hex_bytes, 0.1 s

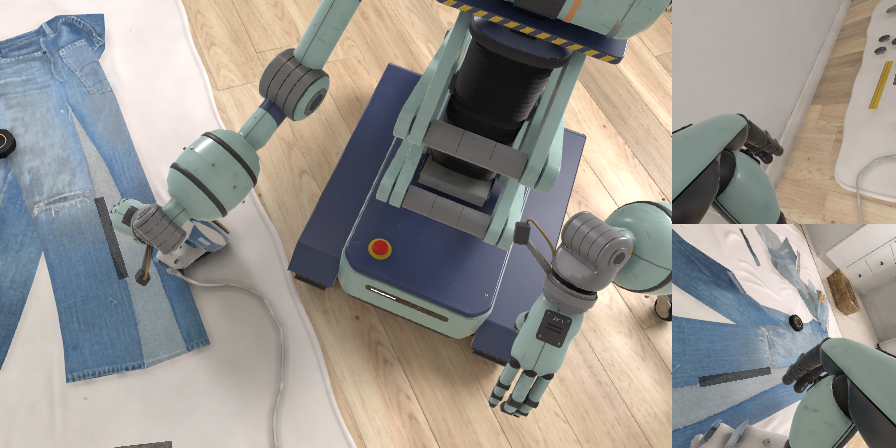R -256 1094 583, 19 94 29, -88 4 46, 88, tips 15 -5 124, 21 98 126, 4 98 125, -12 99 122. L 319 851 274, 0 100 0, 38 0 92, 96, tips 15 12 123, 21 -106 124, 4 -106 125, -13 -107 122. Camera 1347, 8 87 49, 100 -9 0

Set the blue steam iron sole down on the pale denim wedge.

800800800800800800166800800800800800800800800800800800800800802826800800800000800800800800800800800800800800800800
